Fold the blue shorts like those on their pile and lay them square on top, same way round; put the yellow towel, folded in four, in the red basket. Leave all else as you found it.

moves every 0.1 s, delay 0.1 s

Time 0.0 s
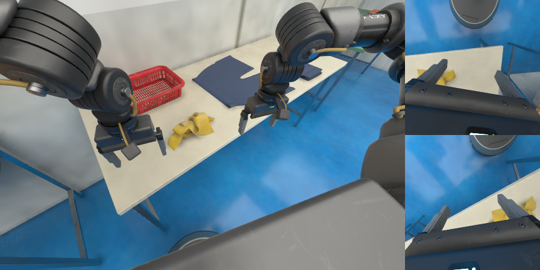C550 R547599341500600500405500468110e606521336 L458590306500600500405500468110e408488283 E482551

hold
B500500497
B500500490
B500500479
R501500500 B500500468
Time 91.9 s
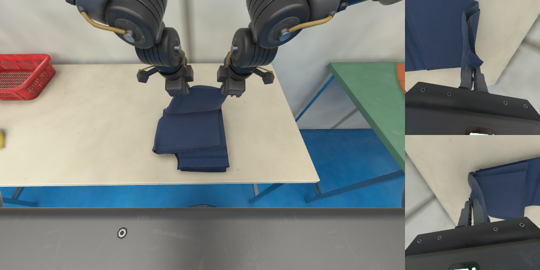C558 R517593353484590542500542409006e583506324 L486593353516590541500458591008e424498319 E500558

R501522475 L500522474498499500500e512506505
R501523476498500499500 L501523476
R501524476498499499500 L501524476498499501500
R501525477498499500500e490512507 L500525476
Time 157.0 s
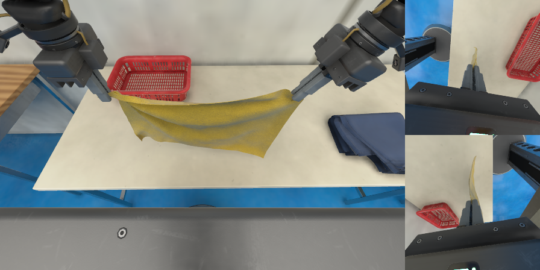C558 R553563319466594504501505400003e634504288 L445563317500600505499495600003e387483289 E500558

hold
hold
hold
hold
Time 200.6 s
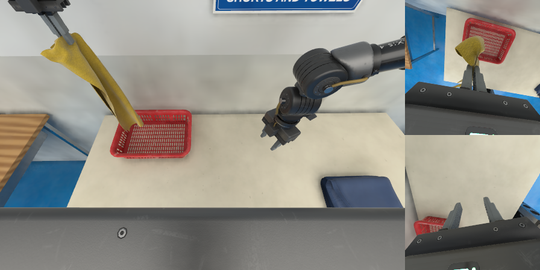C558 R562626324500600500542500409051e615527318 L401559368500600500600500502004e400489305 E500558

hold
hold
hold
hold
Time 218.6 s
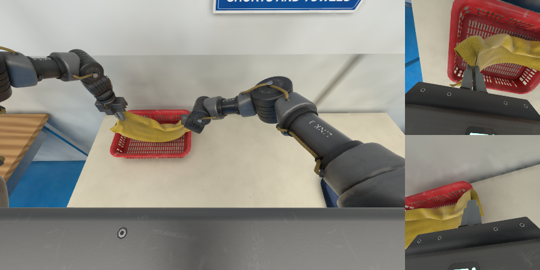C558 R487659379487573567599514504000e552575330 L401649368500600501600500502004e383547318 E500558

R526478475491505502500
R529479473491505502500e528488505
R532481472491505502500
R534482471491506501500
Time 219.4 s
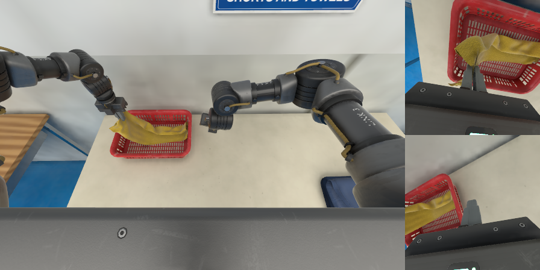C558 R513644357490586550597519487000e575561333 L401649368500600500600500502004e383547318 E500558

R538488472490506501500e524464500
R538489473489507501500
R538489474488508500500e529478495
R539489474486509500500e528473494
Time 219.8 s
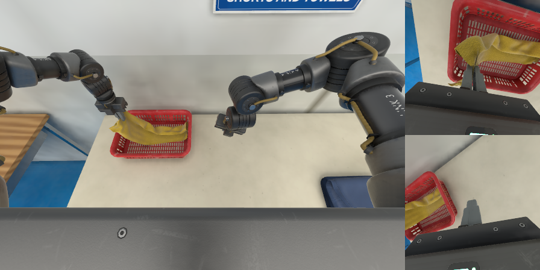C558 R528639346493592538595517475000e587549333 L401649368500600501600500502004e383547318 E500558

R538490474486510500500e530474491
R539491473486510500500e535480488
R539491474486510500500
R537493476487509500500
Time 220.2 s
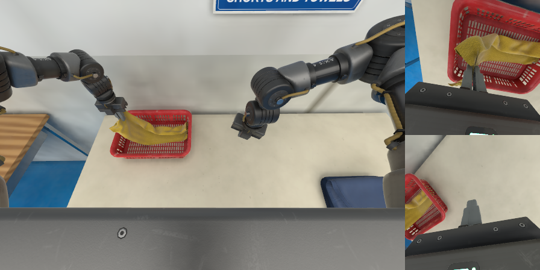C558 R544634335497598521591512460000e600540328 L401649367500600500600500502004e383547318 E500558

R532493481489508500500
R525496484491506500500
R514497491
R505499497498501499500
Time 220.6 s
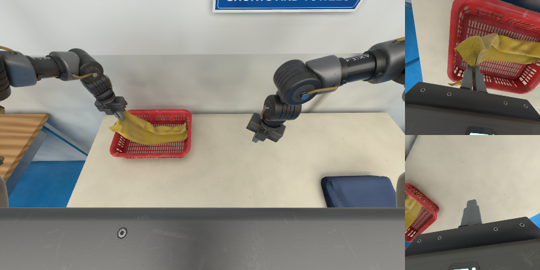C558 R554632329497600509587507452000e610538323 L401648368500600501600500502004e382547318 E500558

hold
hold
hold
hold
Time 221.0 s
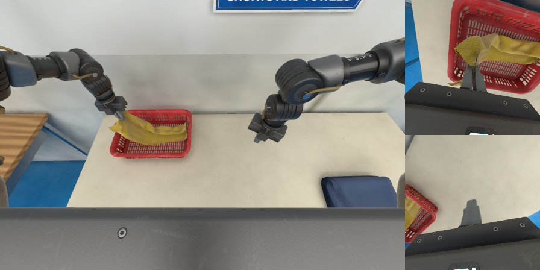C558 R554632329499600509587506452000e610538323 L401649368500600501600500502004e383547318 E500558

hold
R501500500
hold
hold
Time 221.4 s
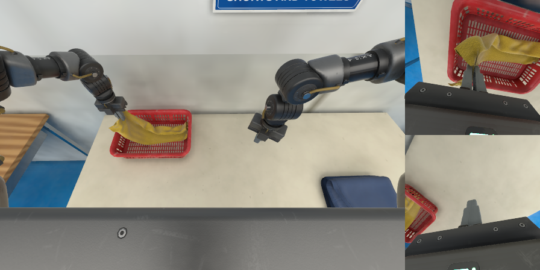C558 R554632329498600509587506452000e610538323 L401649368500600501600500502004e382547318 E500558

hold
hold
L504492500
L508485500
L512477500
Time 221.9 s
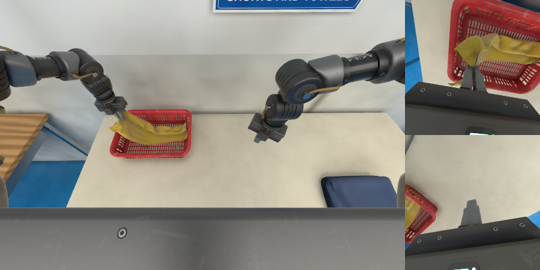C558 R554632329499600509587506452000e610538323 L402647368500600501600500501004e383545318 E500558

L515473499
L517469500
L518468500
L518468500
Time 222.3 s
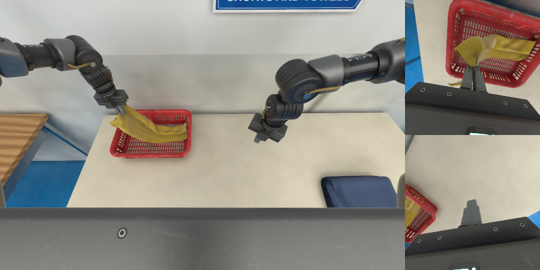C558 R554632329498600509587506452000e610538323 L408636368500600501600500501004e383538318 E500558

L519469500
L520469500e509477502
L519470499e511478503
L520469499
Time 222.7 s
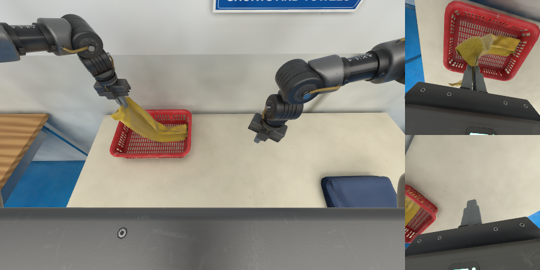C558 R554633329499600509587506452000e610539323 L416623368500600501600500502004e387530319 E500558

L520470499
L521470500
L522471500e516478502
L523472500e519475502
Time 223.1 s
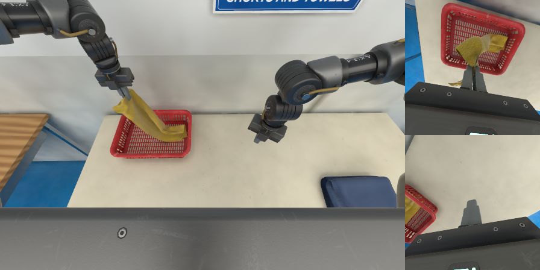C558 R554633329498600509587506452000e610539323 L424611368500600501600500502004e392522319 E500558

L524471500e519477502
L525472500e519479501
L525472500e522475500
L524473500e522476499
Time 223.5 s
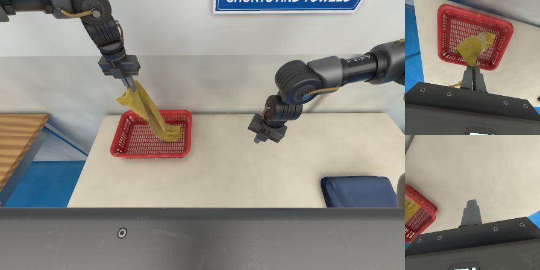C558 R554633329498600509587506452000e610539323 L434600368500600501600500502004e400512320 E500558

L523472500
L523472499
L522470499e522476495
L519470499e522474493
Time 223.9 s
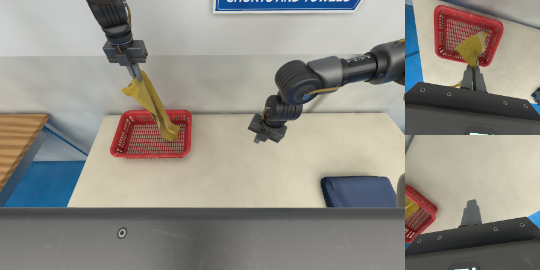C558 R554633329498600509587506452000e610539323 L443588368500600501600500502004e408504319 E500558

L518468498
L517468497
L516468498e520479491
L512469498e521477488
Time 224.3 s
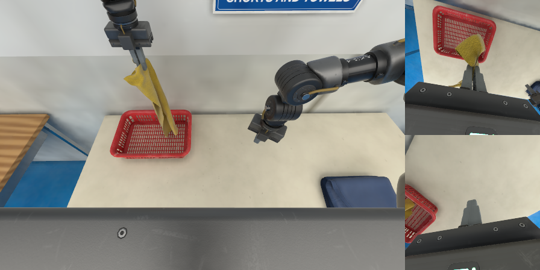C558 R554633329498600509587506452000e610539324 L451575367500600501600500502004e416495316 E500558

L511469498e520478488
L510472498
L507479498
L503489499
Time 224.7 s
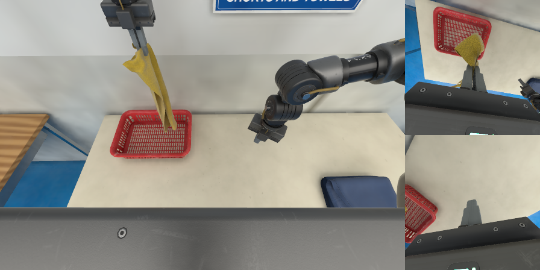C558 R554633329498600509587506452000e610539324 L455563367500600501600500502004e422488312 E500558

L501496500
hold
hold
hold
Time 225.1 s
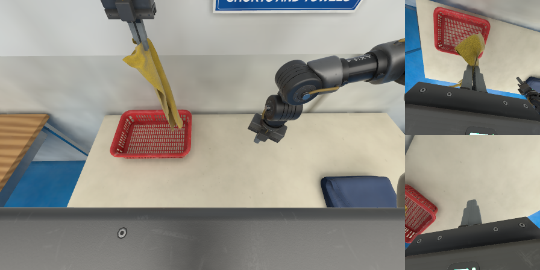C558 R554633329499600509587506452000e610539323 L456562366500600500600500502004e423487311 E500558

hold
hold
hold
L499500500
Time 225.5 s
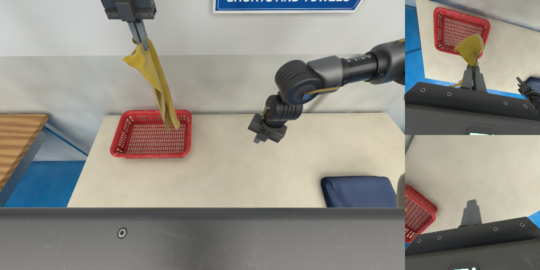C558 R554633329498600509587506452000e610539324 L456562366500600501600500502004e423487311 E500558

hold
hold
hold
hold
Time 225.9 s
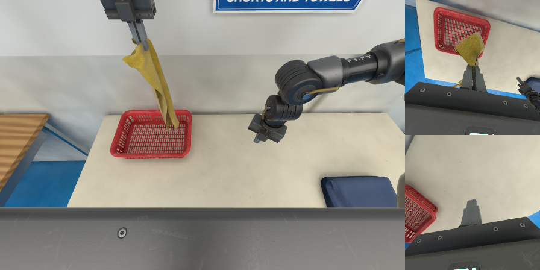C558 R554633329498600509587506452000e610539323 L456562366500600500600500502004e423487311 E500558

hold
hold
hold
hold
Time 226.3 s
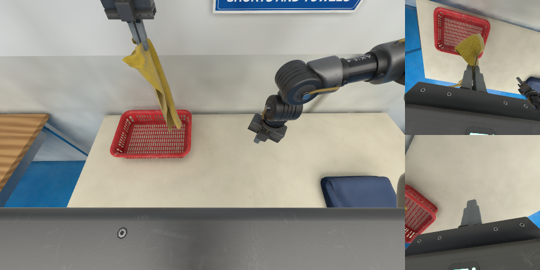C558 R554633329498600509587506452000e610539323 L456562366500600500600500502004e423487311 E500558

hold
hold
hold
hold
